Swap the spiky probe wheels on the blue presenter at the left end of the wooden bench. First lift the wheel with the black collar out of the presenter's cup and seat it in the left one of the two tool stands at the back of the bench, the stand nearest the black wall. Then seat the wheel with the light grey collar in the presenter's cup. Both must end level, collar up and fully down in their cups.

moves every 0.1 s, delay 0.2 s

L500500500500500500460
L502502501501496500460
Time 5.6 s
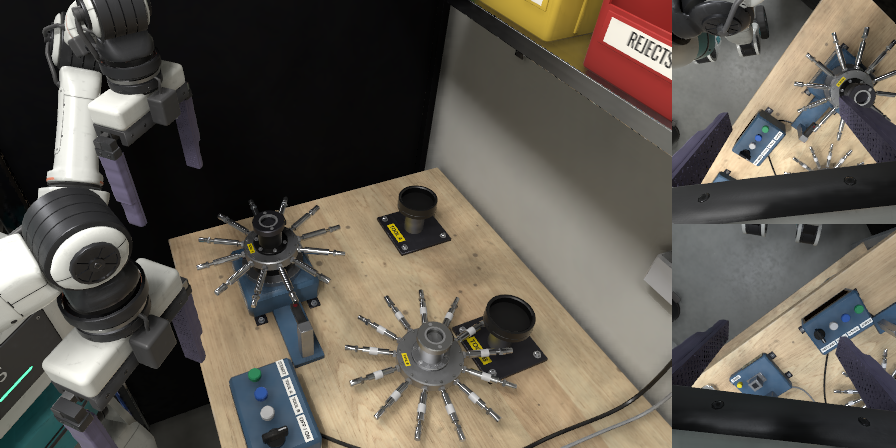C544 R453637319500600500538500593128e395584273 L440623395500600500538500592128e400592448

L506506502503489500460
L511511503506480499500e502495494
L515516504508472497460e503493492
L518519507509466495478e505492491
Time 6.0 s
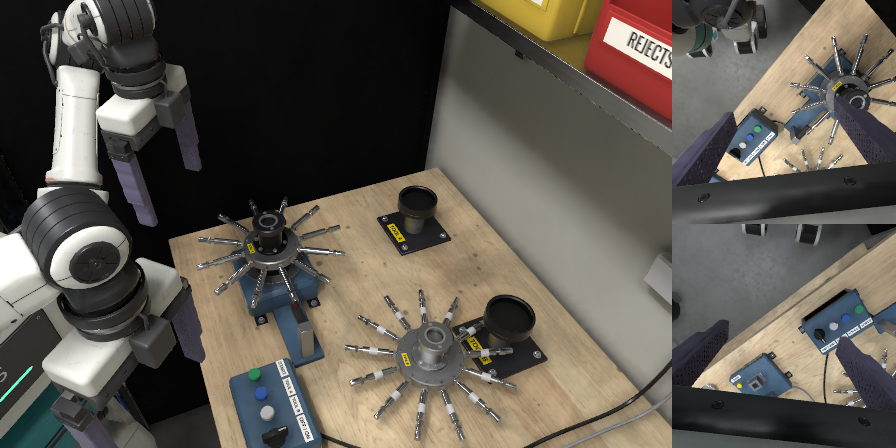C544 R453637319500600500538500593128e395584273 L442625396500600503527497596105e400591447

L518520509510463494500e509493492
L518520509511462492500e511495492
L518519509511462489500e512495492
L516518510510462486500e514498496
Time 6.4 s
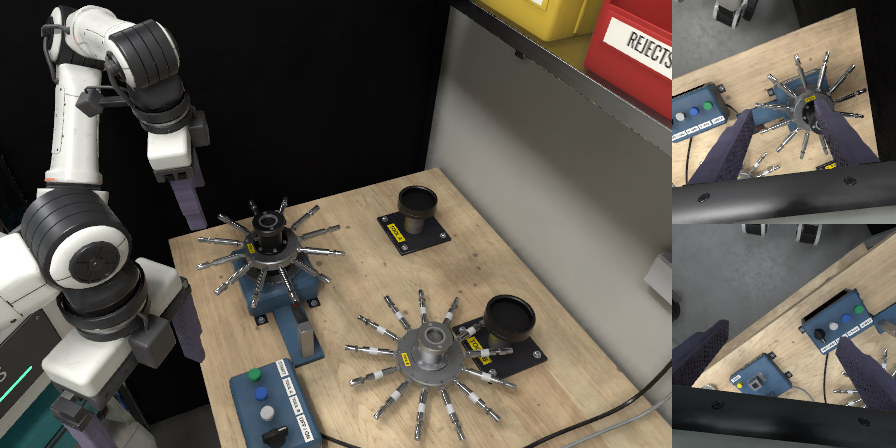C544 R453637319500600500538500593128e395584273 L450634399501598519473482595072e403588444

L514517510509463484500e515500497
L513517510508464483500e513500495
L513516510508464481500e512499495
L512514509507465479500e513499495
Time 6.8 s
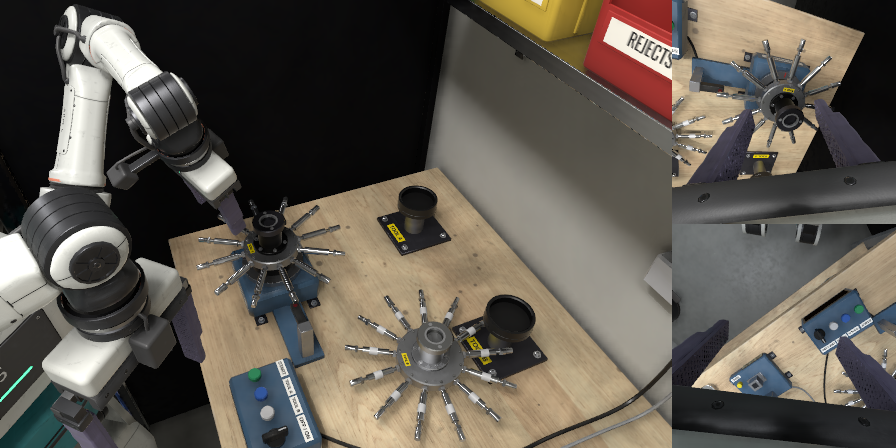C544 R453637319500600500538500593128e395584273 L457642404506593537422481560072e409586441

L511512508506467477500e508497493
L510511508504468475500e507498494
L509510507503468474500e510500496
L508509506502469472500e513502498
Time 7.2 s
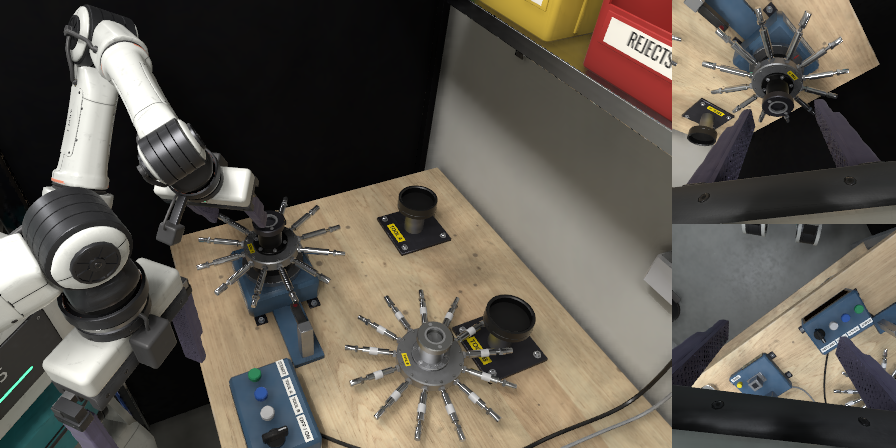C544 R453637319500600500538500593128e395584273 L462648408512585551401508511072e414585438

L507508505501470471500e509500496
L506507504499471471500e507499496
L506506503497472470500e508501497
L505506502495473469500e506500497
